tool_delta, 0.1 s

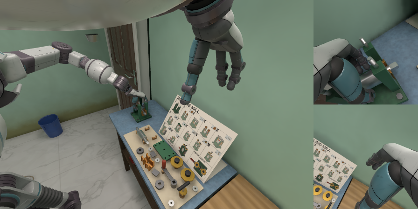R 122 158 303, 0 100 0, 83 0 55, 119, tips 21 -14 152, 30 130 154, 6 130 155. L -137 632 911, 0 100 -2, -85 -1 -53, 53, tips 21 -21 153, 34 -94 155, 9 -94 154. Camera 721, -1 56 83, 100 1 0

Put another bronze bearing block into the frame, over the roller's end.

R500499499 L500501465500500500499t500501500i500499500m500499500
